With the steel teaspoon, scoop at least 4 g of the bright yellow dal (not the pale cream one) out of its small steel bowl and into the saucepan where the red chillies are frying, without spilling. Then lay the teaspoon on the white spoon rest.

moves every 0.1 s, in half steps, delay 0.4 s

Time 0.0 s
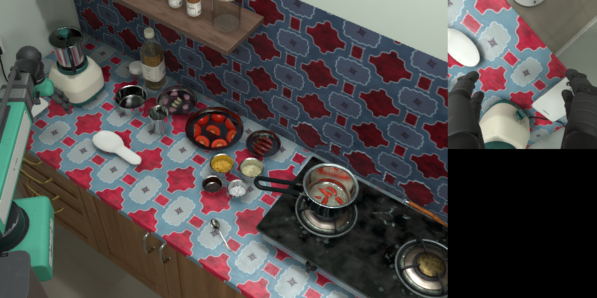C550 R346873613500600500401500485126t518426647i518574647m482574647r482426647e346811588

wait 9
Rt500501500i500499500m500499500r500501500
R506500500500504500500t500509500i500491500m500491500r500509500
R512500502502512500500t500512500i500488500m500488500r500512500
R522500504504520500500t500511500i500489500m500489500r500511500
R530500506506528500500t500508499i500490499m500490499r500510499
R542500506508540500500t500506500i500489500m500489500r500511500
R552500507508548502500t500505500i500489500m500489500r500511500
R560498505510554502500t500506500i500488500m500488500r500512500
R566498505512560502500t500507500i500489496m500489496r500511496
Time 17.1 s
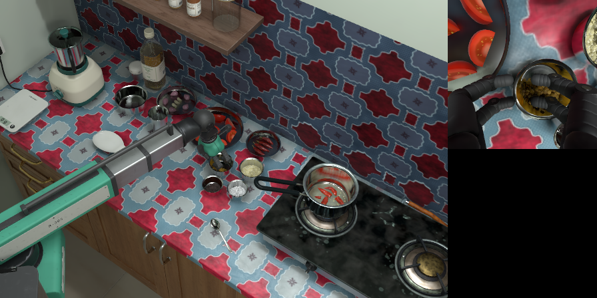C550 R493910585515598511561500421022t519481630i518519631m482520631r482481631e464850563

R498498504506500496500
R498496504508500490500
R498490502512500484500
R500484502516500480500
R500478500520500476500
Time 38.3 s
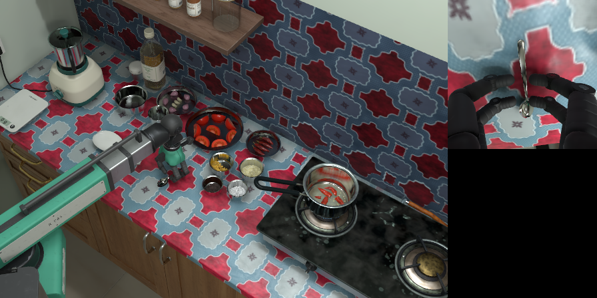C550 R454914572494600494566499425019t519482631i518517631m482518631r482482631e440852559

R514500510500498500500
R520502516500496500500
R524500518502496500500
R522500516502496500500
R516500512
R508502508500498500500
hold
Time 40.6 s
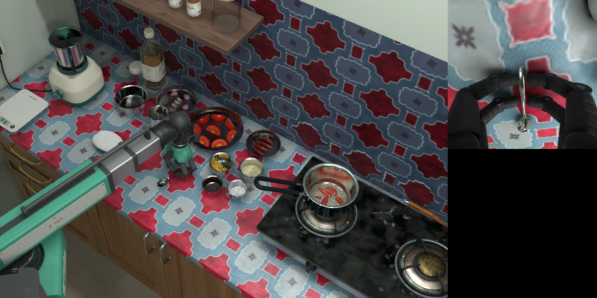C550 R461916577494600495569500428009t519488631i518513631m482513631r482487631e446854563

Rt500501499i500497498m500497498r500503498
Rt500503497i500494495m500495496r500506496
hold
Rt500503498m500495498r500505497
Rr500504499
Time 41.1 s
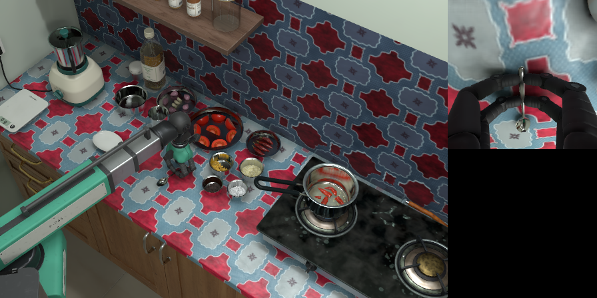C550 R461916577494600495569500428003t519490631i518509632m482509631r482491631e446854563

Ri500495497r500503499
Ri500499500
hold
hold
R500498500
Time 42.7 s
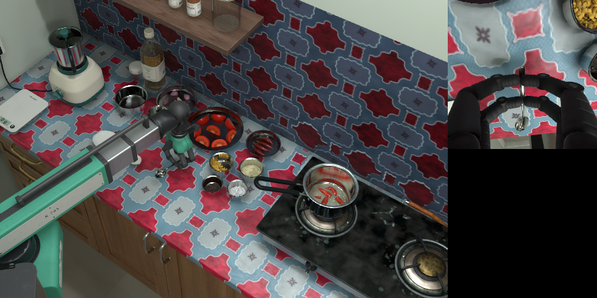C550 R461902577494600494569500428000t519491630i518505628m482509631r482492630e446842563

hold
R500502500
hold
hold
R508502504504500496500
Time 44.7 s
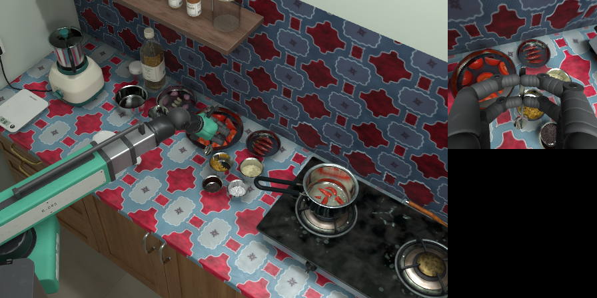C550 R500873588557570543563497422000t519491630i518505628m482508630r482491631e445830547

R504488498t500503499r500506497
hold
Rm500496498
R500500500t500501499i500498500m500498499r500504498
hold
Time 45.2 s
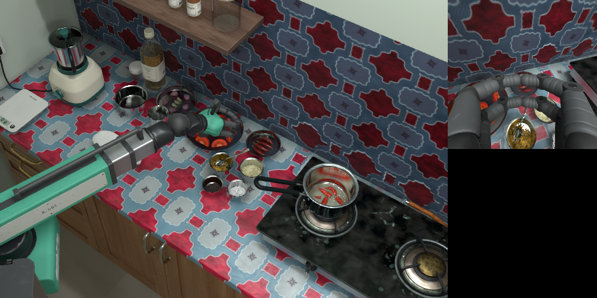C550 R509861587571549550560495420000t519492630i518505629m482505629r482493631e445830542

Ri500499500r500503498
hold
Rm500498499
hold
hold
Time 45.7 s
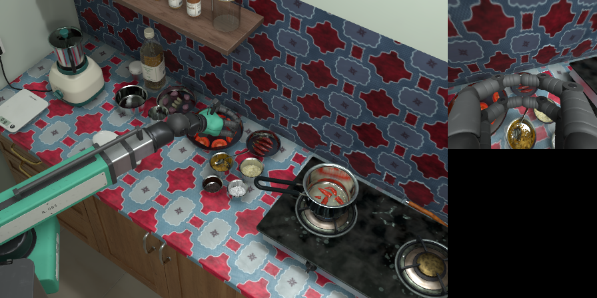C550 R509861587571549550560495420000t519492630i518505629m482506630r482493631e445830542

Rr500503498
hold
Ri500498499m500499499
hold
hold
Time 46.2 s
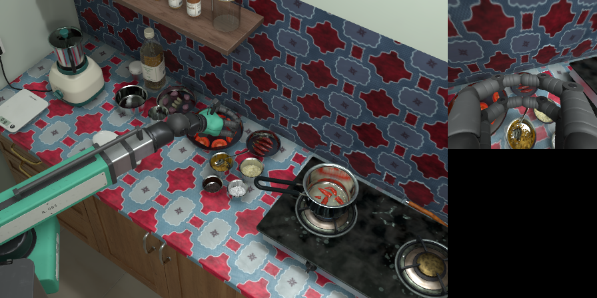C550 R509861587571549550560495420000t519492630i518505630m482506630r482493631e445830542

Rr500502498
hold
hold
hold
hold
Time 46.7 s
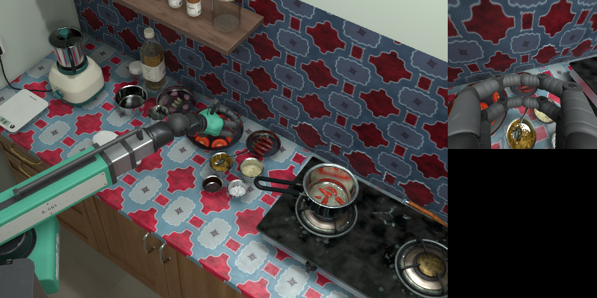C550 R509861587571549550560495420000t519492630i518505629m482506629r482493631e445830542

hold
hold
hold
hold
hold
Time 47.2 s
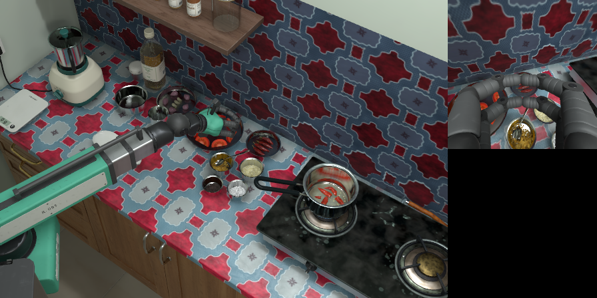C550 R509861587571549550560495420000t519492630i518505629m482506629r482493630e445830542

hold
hold
hold
hold
Rr500503498
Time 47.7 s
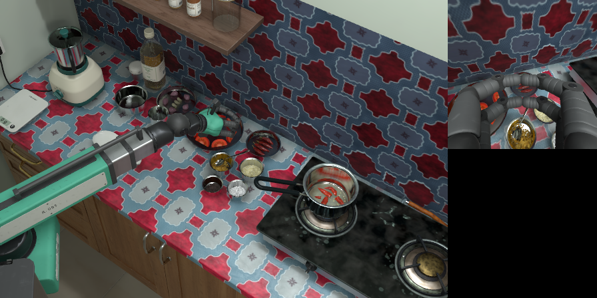C550 R509861587571549550560495420000t519492630i518505629m482506629r482493630e445830542

hold
hold
Rm500498500
hold
hold
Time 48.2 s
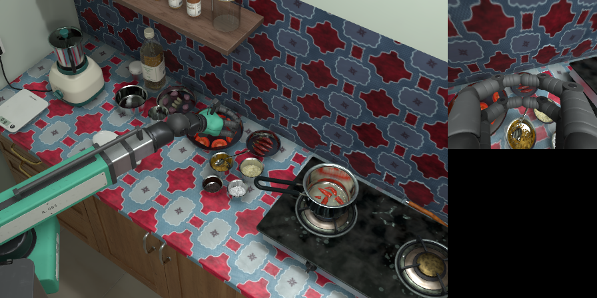C550 R509861587571549550560495420000t519492630i518505629m482506629r482493630e445830542

hold
hold
hold
hold
hold
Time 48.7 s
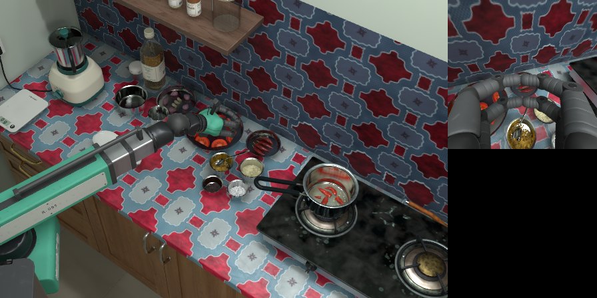C550 R509861587571549550560495420000t519492630i518505629m482506630r482493630e445830542

hold
hold
hold
hold
hold
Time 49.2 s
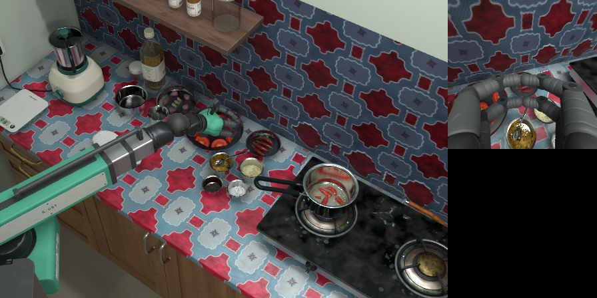C550 R509861587571549550560495420000t519492630i518505629m482506630r482493630e445830542

hold
hold
hold
hold
hold
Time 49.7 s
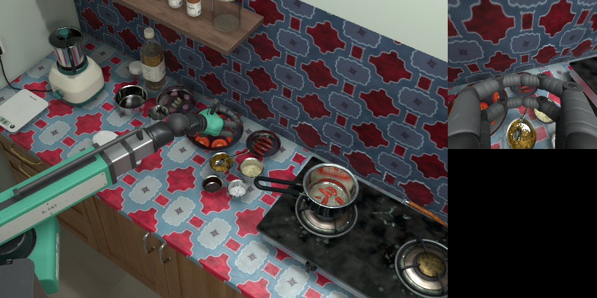C550 R509861587571549550560495420000t519492630i518505629m482506630r482493630e445830542

hold
hold
hold
hold
hold
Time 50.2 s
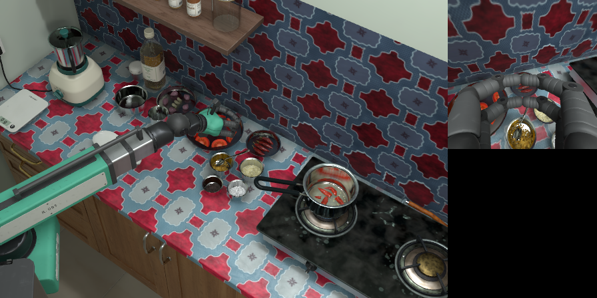C550 R509861587571549550560495420000t519492630i518505629m482506630r482493630e445830542

hold
hold
hold
hold
R504508502498502504500m500499499r500502498
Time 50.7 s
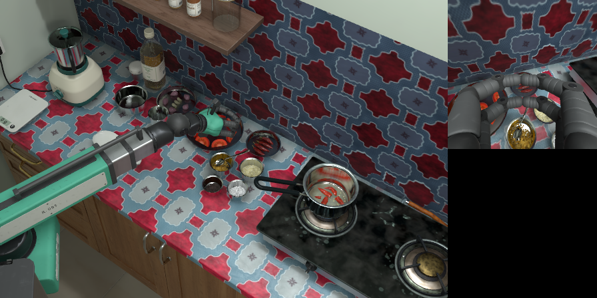C550 R509861587571549550560495420000t519492630i518505629m482506630r482493630e445830542

R506516504498504510500t500498500i500503501m500503500r500497500
R512530506496506518500t500492501i500510501m500510501r500490500
R516542506492510526500t500489502i500514501m500513501r500487501
R518552508490514532500t500492501
R518556506488516534500t500496499r500495500
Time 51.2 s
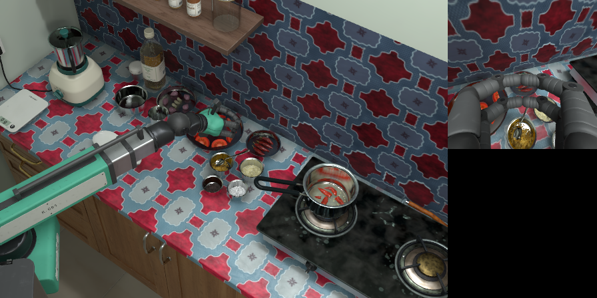C550 R509862588571551549559496419000t519492630i518505629m482506630r482493630e445830542

R518554502486518534500
R514548500486520536500
R512544496484524534500
R510538494484524530500
R508532494484522526500m500499500
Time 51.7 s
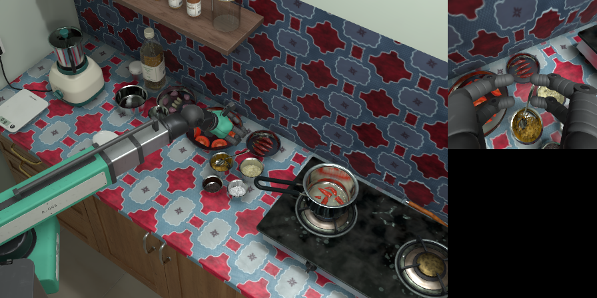C550 R513875589559572536549504413021t519481631i518519631m482519631r482481631e455831551

R506524494486520522500
R504514496490514516500
R502508496494508510500
R500504498
hold
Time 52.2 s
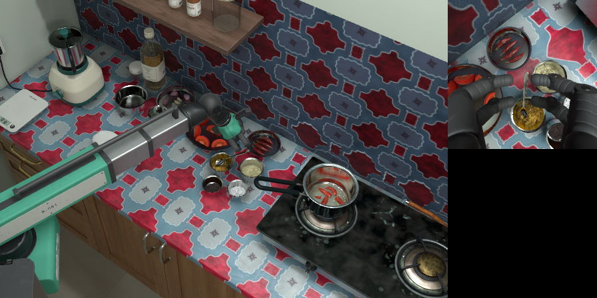C550 R516886587541590514528502404022t519481630i518519631m482519631r482481630e470831562

hold
R500500500500500500500
hold
hold
hold
hold
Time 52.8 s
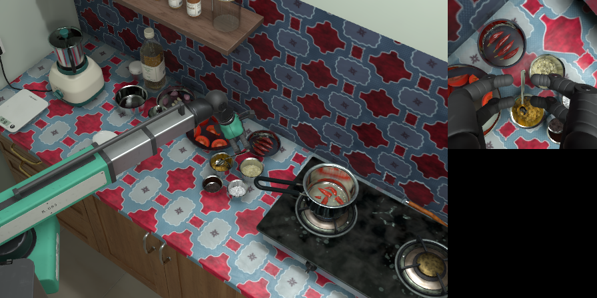C550 R516888586535593508522500403022t519481630i518519631m482519631r482481630e474831566

hold
hold
hold
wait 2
R500508500e500508502
R500524500e500524502
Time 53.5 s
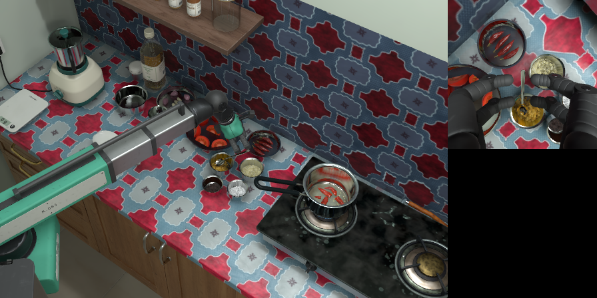C550 R516888586535593508522500402022t519481630i518519631m482519631r482481630e474831566

R500540500e502538502
R500550500e504544502
R500550500e504544502
R500546500e500542502
R500532500e498534500
R500514500
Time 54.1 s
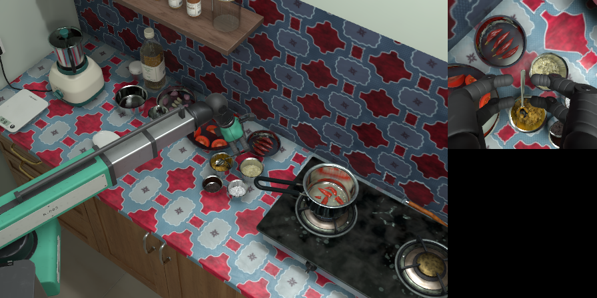C550 R516893586535593508522500402022t519481630i518519631m482519631r482481630e474835566

hold
hold
hold
hold
hold
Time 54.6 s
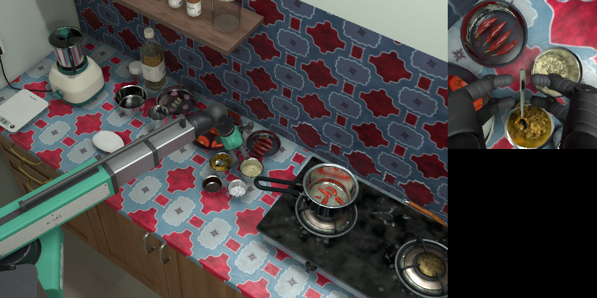C550 R516902586535593508522500402022t519481630i518519631m482519631r482481630e474845566

hold
hold
R500506500
R500510500
R500508500
hold
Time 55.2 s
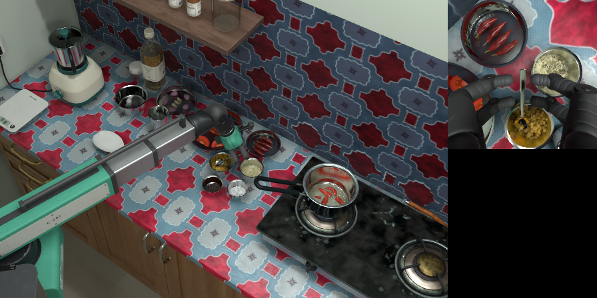C550 R516902586535593508522500402022t519481630i518519631m482519631r482481630e474845566

hold
hold
hold
R500500500500502502500t500501500i500498499m500498499r500501499
R500502500500504502500t500503499i500495498m500495498r500505498
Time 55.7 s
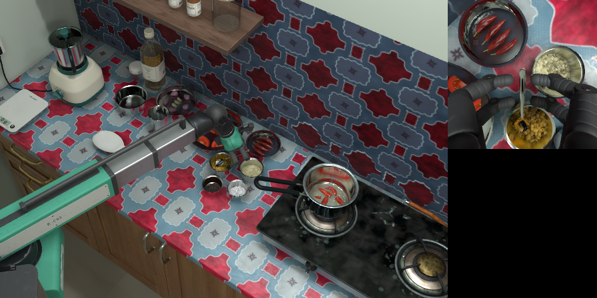C550 R516904586535593508522500402022t519481630i518519631m482519631r482481630e474846566

R498502500498504504500t500501500i500499500m500499500r500501500
R496502500498504504500t500502499i500497499m500497499r500503499
R498502500500504504500t500500501i500500501m500500501r500500501
R500504500500504502500t500502500i500496499m500496499r500503499
R500502500t500500501i500500501m500500501r500500501
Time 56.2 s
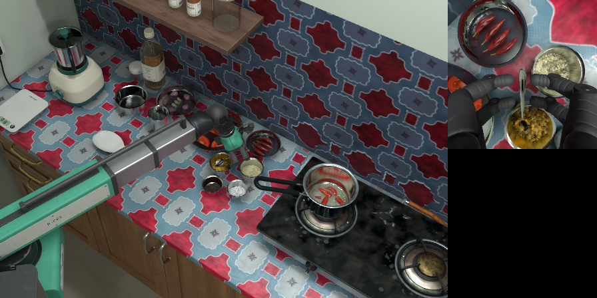C550 R516904586535593508521500402019t519482630i518517630m482517630r482482630e474846566

Ri500501501m500502501
hold
hold
hold
hold
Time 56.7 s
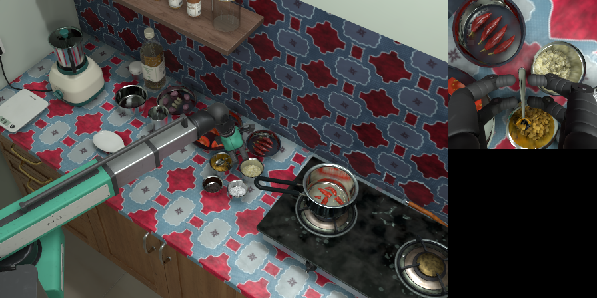C550 R515905586532594506517500402014t519484630i518514629m482514629r482485629e475846567

hold
hold
hold
hold
hold
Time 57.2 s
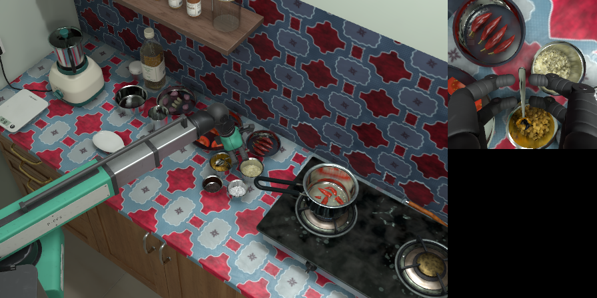C550 R515904586532594506517500402017t519483630i518516631m482517631r482484630e475846567

hold
Rt500505500i500495500m500495500r500504500
hold
Rt500505500i500495500m500495500r500504500
Rt500503500i500495500m500495500r500505500
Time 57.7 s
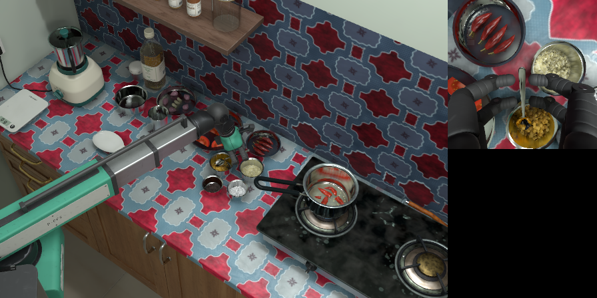C550 R515904586532594506517500402017t519483630i518516631m482517631r482484630e475846567

Rt500503500i500495500m500495500
Rt500501500i500498500m500495500r500505500
Rt500498500i500501500m500498500r500502500
Rt500501499i500496498m500497498r500503499
Rt500503498i500494497m500495496r500505497
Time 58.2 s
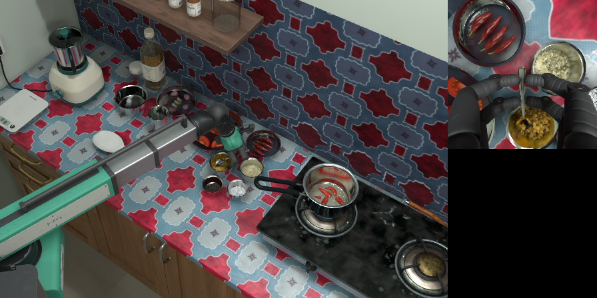C550 R515904586532594506517500402006t519489631i518511631m482511631r482488630e475846567

Ri500494497
Rt500503499i500496498m500495497r500505497
hold
hold
hold
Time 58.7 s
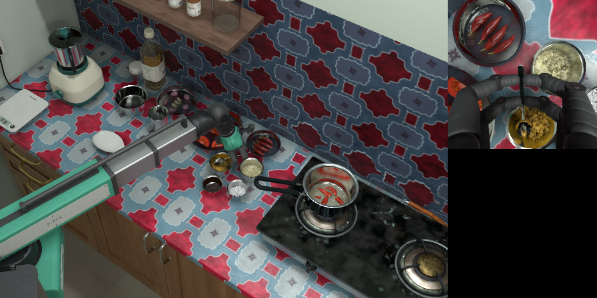C550 R515904586532594506517500402000t519490630i518507630m482509631r482491631e475846567

Rt500501499i500498499
Rt500499500i500499500m500497499r500503499
Ri500499500
Ri500499500
Rt500501499i500499499m500496498r500504498
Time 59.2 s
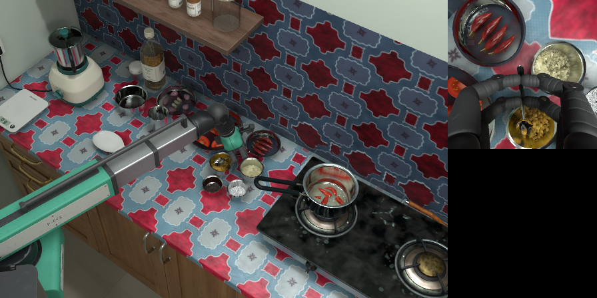C550 R515904586532594506517500402000t519492630i518505629m482509630r482491630e475846567

Rt500502499i500498498m500494497r500505497
hold
Ri500498499
Rt499500500i500500501m500497498r500503498
hold
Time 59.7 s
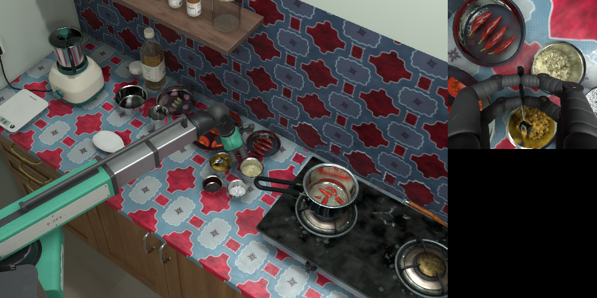C550 R515904586532594506517500402000t519491630i518505629m482509631r482491631e475846567

hold
Rt500499500i500503500m500499499r500501499
Rt500495501i500508501m500504500r500496500
Rt500493501i500511501m500508500r500493500
Rr500493501
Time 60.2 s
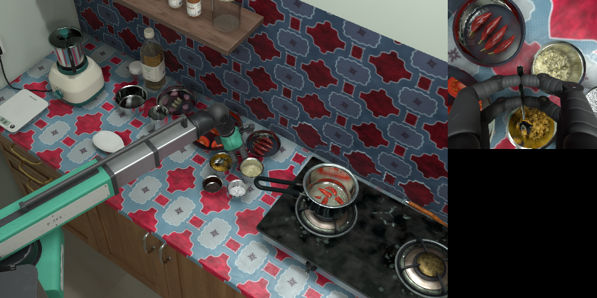C550 R515904586532594506517500402000t518491629i518505630m482509630r482491630e475846567

hold
hold
hold
hold
hold
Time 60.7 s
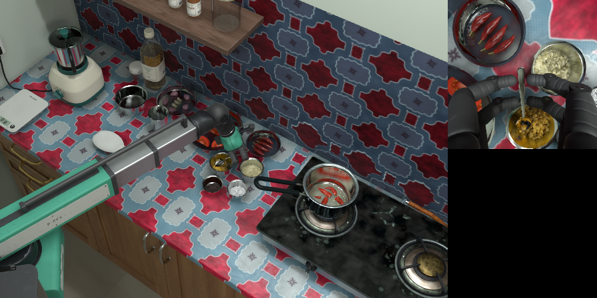C550 R515904586532594506517500402014t518485631i518515631m482514630r482485630e475846567

hold
hold
R500498500
R500494500
R500494500
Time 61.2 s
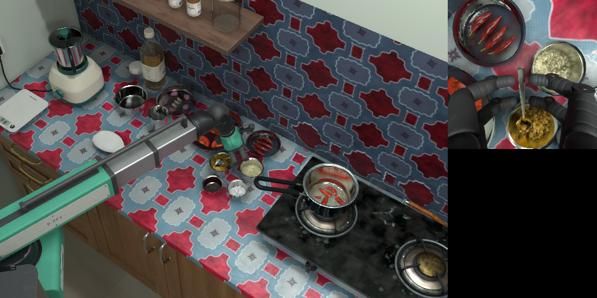C550 R515904586532594506517500402017t518484631i518516631m482516630r482484631e475846567

hold
hold
hold
hold
hold
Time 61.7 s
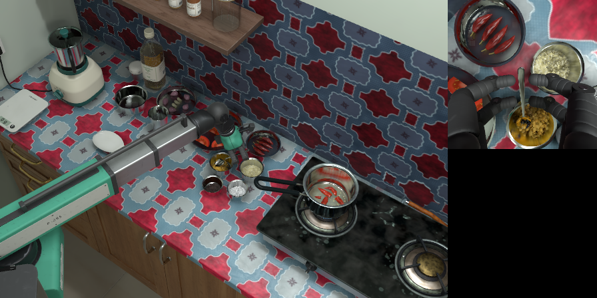C550 R515904586532594506517500402017t518484631i518516631m482516630r482484631e475846567

hold
hold
R500500500498498502500
R500502500498498504500
R500502500500498504500
hold
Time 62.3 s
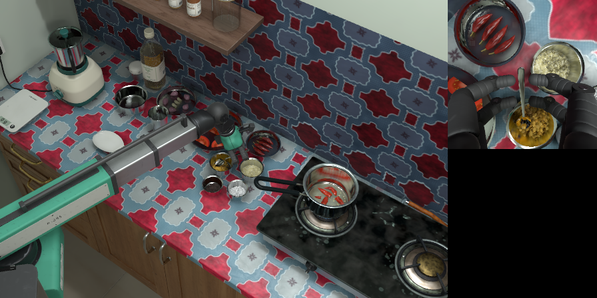C550 R515904586532594506517500402017t518484631i518516631m482516630r482484631e475846567

R500500500
hold
hold
hold
hold
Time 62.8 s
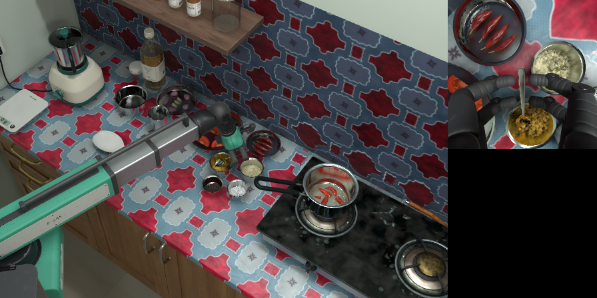C550 R515904586530595506519500402017t518484631i518516631m482516630r482484631e477845567

Rt501503500i500497500m500498500r500503500
Rt501506500i500495500m500495500r500505500
Ri500495500r500505500
Rt500504500i500495500m500495500r500505500
Rt500503500i500495500m500495500r500505500
Rt500503500i500495500m500495500r500505500
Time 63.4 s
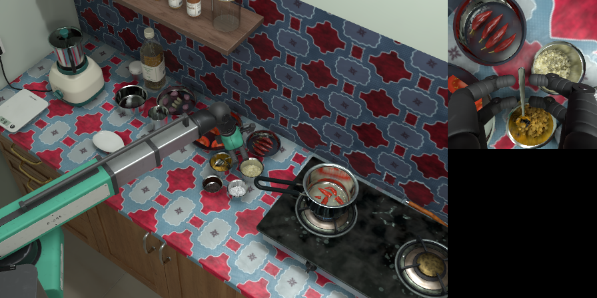C550 R515904586530595506519500402016t518484631i518516631m482516630r482484631e477845567

Rt500501500i500497500m500495500r500505500
Rt500500499i500498498m500499499r500501499
Rt500502498i500495496m500496497r500504497
Rt500503497i500494495m500494496r500505496
Ri500494497m500495497
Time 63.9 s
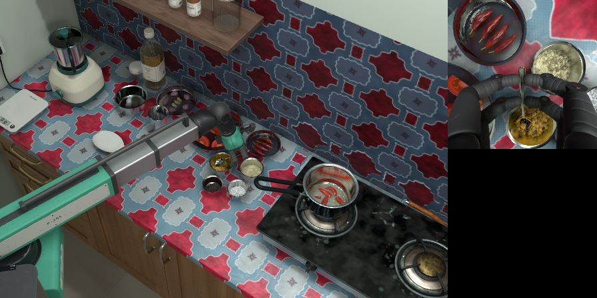C550 R515904586530595506519500402003t519490631i518510632m482509631r482491631e476845567

hold
hold
Rt500503499
hold
hold
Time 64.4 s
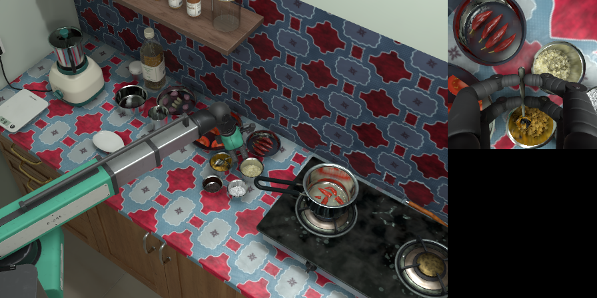C550 R515904586530595506519500402003t519490630i518509631m482509631r482492631e477845567

hold
hold
hold
hold
R500498500500500498500
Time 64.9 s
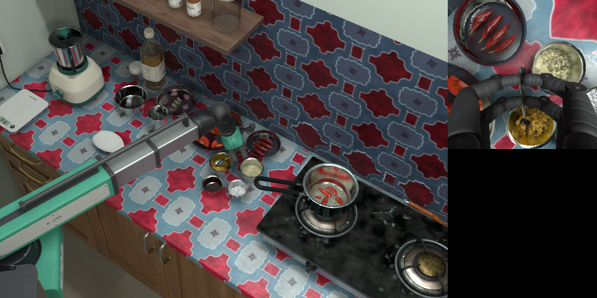C550 R515904586530595506519500402003t519490630i518510632m482509631r482492630e476845567

R498496500500500496500
R496492500502500490500
R494490500504500486500i500493496m500494496r500505498
R492486500504498482500
R494484500506496480500
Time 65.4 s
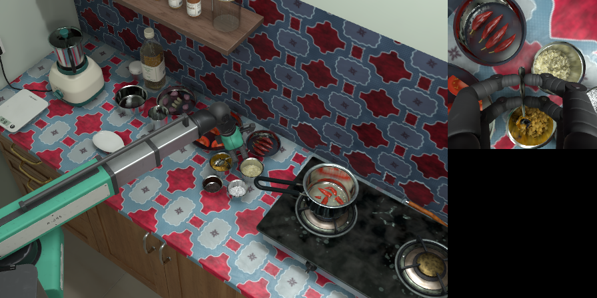C550 R515904586531595506519500402003t519490630i518510632m482509631r482492630e476845567

R494482500506492480500
R496480502506488480500
R496480506508484480500
R496478506508480482500
R498476506508478482500
